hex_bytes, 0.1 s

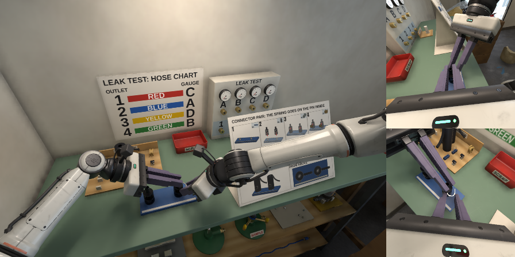R -20 510 388, -49 80 36, 60 0 80, 24. L -52 474 392, 83 52 23, 26 0 -97, 12. Base. Camera 557, 0 56 83, 100 0 0

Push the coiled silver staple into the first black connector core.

7FF8008007F9815800DB1800800800800800800EF0800800800
